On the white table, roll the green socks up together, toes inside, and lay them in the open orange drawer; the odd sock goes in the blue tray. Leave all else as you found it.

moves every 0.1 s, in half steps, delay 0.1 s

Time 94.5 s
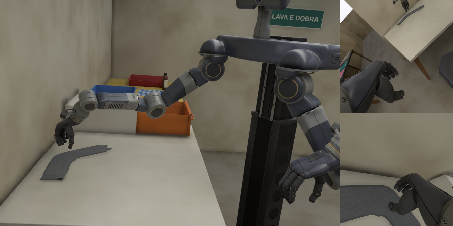C515 R398624566500600500412500547041t515519625i521574625m504574625r487575621l473577609e489582595 L593596436500600500599500488046t515484624i521423625m504423625r488422621l472420609e641596480

R502534508
R503536505
R503532501
R502520499
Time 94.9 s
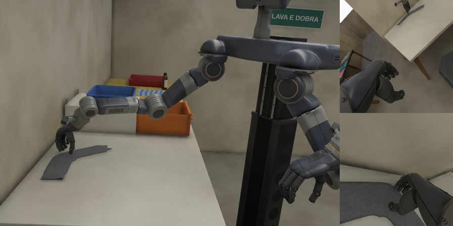C515 R398631567500600500412500547041t515519625i521574625m504574625r487575621l473577609e490584595 L593596437500600500599500488046t515484624i521423625m504423625r488422621l472420609e641596480

R501510502t500505500i500496500m500496500r500496500l500496500
R501504502i500495500m500495500r500495500l500495500
Rt500505500i500495500r500495500l500495500
Rt500505500i500495500m500495500r500495500l500495500
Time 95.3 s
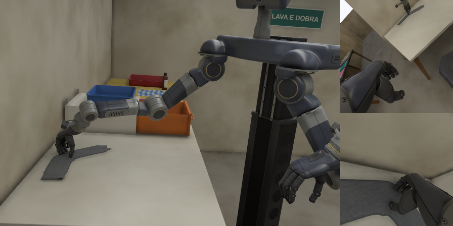C515 R398635567500600500412500547035t515522625i521571625m504571625r487572621l473574609e491584594 L593596436500600500599500488046t515484624i521423625m504423625r488422621l472420609e641596480

Rt500505500i500495500m500495500r500495500l500495500
Rt500505500i500495500r500495500l500495500
Rt500505500i500495500m500495500r500495500l500495500
Rt500505500i500495500m500495500r500495500l500495500
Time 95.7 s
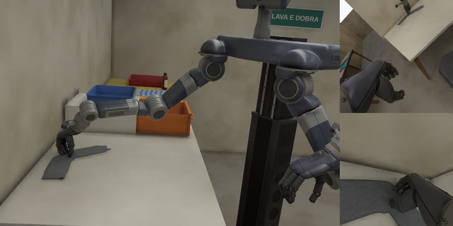C515 R398635567500600500412500547023t515527625i521565625m504566625r487565621l472567609e491584594 L593596436500600500599500488046t515484624i521423625m504423625r488422621l472420609e641596480

Rt500505500i500494500m500495500r500495500l500495500
Rt500506500i500494500m500495500r500495500l500495500
Rt500506500i500494500m500495500r500495500l500495500
Rt500506500i500494500m500495500r500495500l500495500
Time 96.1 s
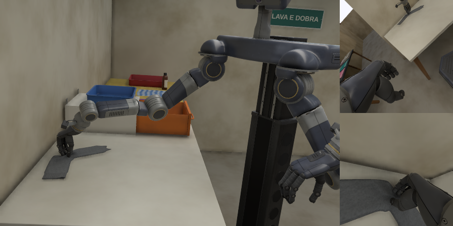C515 R398635567500600500412500547013t515532625i521559626m504560625r487560622l472562609e491584594 L593596436500600500599500488046t515484624i521423625m504423625r488422621l472420609e641596480

Rt500506500i500494500m500495500r500495500l500495500
Rt500506499i500493499m500495500r500495500l500495500
Rt500507499i500493498m500495500r500495500l500495500
Rt500508499i500493498m500495500r500495500l500495500
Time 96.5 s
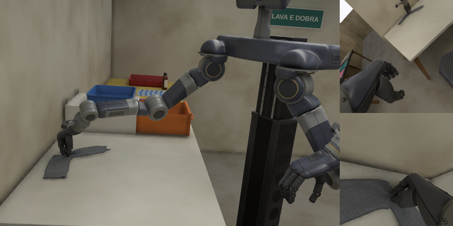C515 R398635567500600500412500547001t515538625i521553626m504554625r487554622l472555609e491584594 L593596436500600500599500488046t515484624i521423625m504423625r488422621l472420609e641596480

Rt500504500m500494500r500495500l501495500
Rt500506498i500496499m500498499
Rt501514495i499492497m500497498
Rt502521493i498489496m500495497
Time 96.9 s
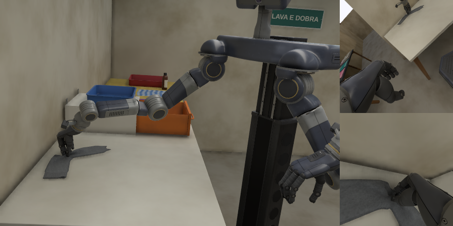C515 R398634567500600500412500547000t515538626i522552626m504550626r487548622l473549609e491584594 L593596436500600500599500488046t515484624i521423625m504423625r488422621l472420609e641596480

R501500502t502523491i498488495
R501492502t502522492
R501480502
R501460502
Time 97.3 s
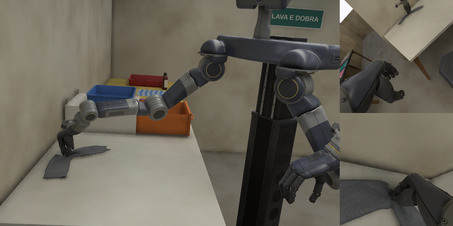C515 R398634567500600500412500547000t514540625i520552626m503550626r487547622l473549609e491584594 L593596436500600500599500488046t515484624i521423625m504423625r488422621l472420609e641596480

R501440502
R502426508
R505416513e486482517
R507404524e485478522
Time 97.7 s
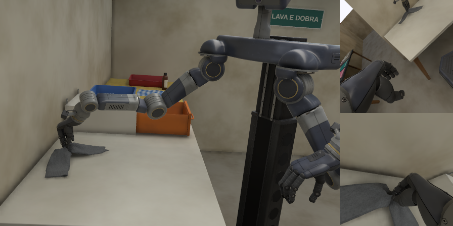C515 R398620568500600500412500547000t514540625i520552626m503550626r487547622l473549609e489581597 L593596436500600500599500488046t515484624i521423625m504423625r488422621l472420609e642596480

R509394532e483476523
R512390537e482472521
R511386540e481466520
R511384540500500500500e479460519
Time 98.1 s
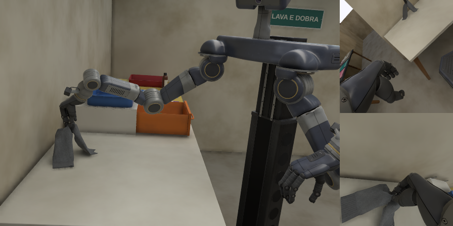C515 R400600574500600500412500547000t514540625i520552626m503550626r487547622l473549609e486578601 L593596437500600500599500488046t515484624i521423625m504423625r488422621l472420609e642596480

R512386542501498502500e479458523
R514388545502490508500
R516388548503480514500
R517392550504472519500
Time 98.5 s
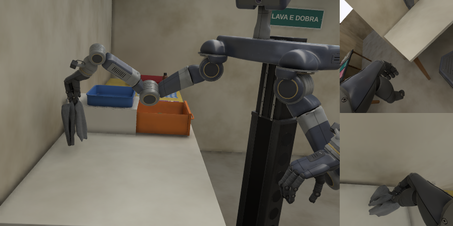C515 R402572584495600501409495542000t514540625i520552626m503550626r487547622l473549609e482568609 L593596436500600500599500488046t515484624i521423625m504423625r488422621l472420609e642596480

R518392552506468522500
R519392554505466525500e507480553
R520394553505466525500e507476553
R519398551505468525500e508476546
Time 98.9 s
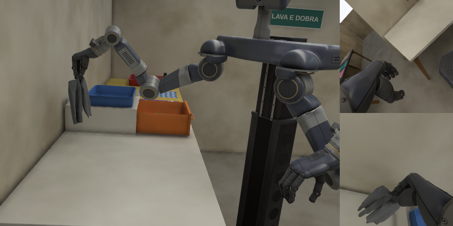C515 R405548595478597502404478518000t514540625i520552626m503550626r487547622l473549609e483564620 L593596437500600500599500488046t515484624i521423625m504423625r488422621l472420609e642596480

R518406548506470522500
R513430536504476516500
R508458523501486511500
R503480510501494506500
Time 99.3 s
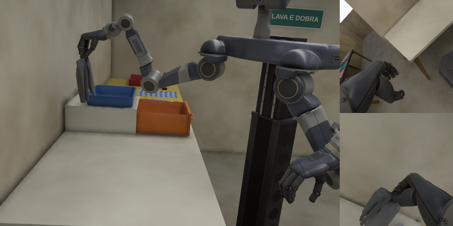C515 R408532603465594499406465499000t514540625i520552626m503550626r487547622l473549609e484560625 L593596437500600500599500488046t515484624i521423625m504423625r488422621l472420609e641596480

R502494503
hold
hold
hold
